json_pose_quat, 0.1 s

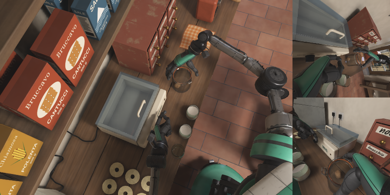R 479 -463 98, -21 42 -88, 88 47 1, 96, tips 15 -21 118, 21 115 119, 4 115 120, -12 116 116, -28 111 97. L 435 -236 142, -45 -87 -20, -79 28 54, 0, tips 33 -78 95, 29 -110 121, 5 -41 64, -10 -37 59, -22 -37 55. Camera 334 79 1305, 21 -29 -93, -92 -39 -8
{"right": {"position": [0.479, -0.463, 0.098], "rotation": [0.203, -0.501, -0.832, -0.128], "gripper": 0.096, "thumb": [0.015, -0.021, 0.118], "index": [0.021, 0.115, 0.119], "middle": [0.004, 0.115, 0.120], "ring": [-0.012, 0.116, 0.116], "little": [-0.028, 0.111, 0.097]}, "left": {"position": [0.435, -0.236, 0.142], "rotation": [0.612, 0.579, -0.515, 0.159], "gripper": 0.000, "thumb": [0.033, -0.078, 0.095], "index": [0.029, -0.110, 0.121], "middle": [0.005, -0.041, 0.064], "ring": [-0.010, -0.037, 0.059], "little": [-0.022, -0.037, 0.055]}}

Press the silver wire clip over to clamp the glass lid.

{"right": {"position": [0.478, -0.463, 0.098], "index": [0.021, 0.116, 0.119], "middle": [0.004, 0.116, 0.120], "ring": [-0.012, 0.115, 0.117], "little": [-0.028, 0.113, 0.096]}, "left": {"position": [0.433, -0.235, 0.143], "thumb": [0.033, -0.079, 0.095], "index": [0.029, -0.109, 0.122], "little": [-0.022, -0.037, 0.056]}}
